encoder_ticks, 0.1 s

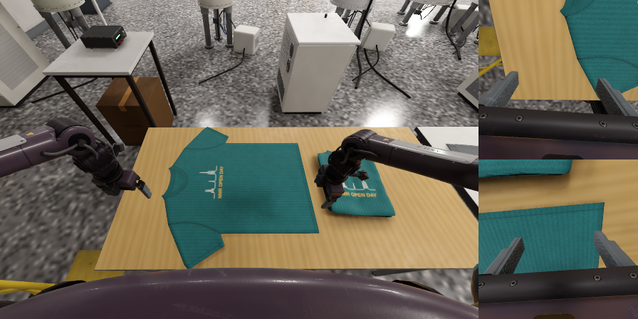R joints 75 57 -106 91 -61 -9 33, 450 -318 155, 0 0 -100, -100 -1 0, 98. L joints 87 73 -108 104 -70 -6 117, 411 370 234, 0 0 -100, -7 -100 0, 109. Torso joints 930. Base. Head 0 54. Camera 128 0 831, 58 0 -81, 0 -100 0
2900,2691,842,3080,1350,1949,2422,98,3034,2875,823,3236,1252,1980,3377,109,930,0,0,2048,2047,2666

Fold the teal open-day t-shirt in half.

2889,2684,839,3068,1361,1947,2417,90,3017,2857,814,3221,1276,1974,3311,95,930,0,0,2048,2048,2666
